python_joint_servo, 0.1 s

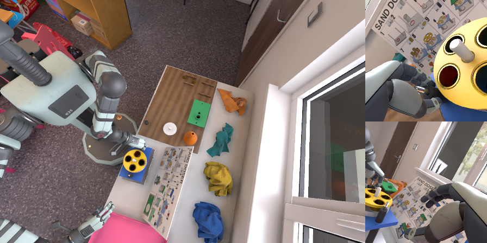R joints 106 54 37 71 -38 -61 -52, 534 -239 1005, -15 64 -75, 48 71 51, 50, tips 13 8 105, 20 71 105, 5 71 105, -8 34 55. L joints 125 -11 49 114 66 5 55, 446 53 900, -1 2 -100, -87 -49 0, 16, tips 13 -24 104, 20 -52 105, 5 -52 105, -8 -36 46. Torso joints 728. Base. Camera 677 -5 1829, -14 33 -93, 79 60 10
right.servo_j([1.857, 0.939, 0.653, 1.245, -0.661, -1.068, -0.902])
right.gripper.move(0.050)
right.move_thumb(0.013, 0.008, 0.105)
right.move_index(0.020, 0.071, 0.105)
right.move_middle(0.005, 0.071, 0.105)
right.move_ring(-0.008, 0.034, 0.055)
left.servo_j([2.174, -0.189, 0.848, 1.988, 1.154, 0.095, 0.964])
left.gripper.move(0.016)
left.move_thumb(0.013, -0.024, 0.104)
left.move_index(0.020, -0.052, 0.105)
left.move_middle(0.005, -0.052, 0.105)
left.move_ring(-0.008, -0.036, 0.046)
torso.move(0.728)
base.move(0.000, 0.000, 0.000)

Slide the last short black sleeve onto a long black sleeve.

left.servo_j([2.171, -0.194, 0.848, 1.988, 1.154, 0.098, 0.970])
left.gripper.move(0.000)
left.move_thumb(0.014, -0.033, 0.101)
left.move_index(0.019, -0.047, 0.104)
left.move_middle(0.005, -0.046, 0.103)
left.move_ring(-0.008, -0.036, 0.047)
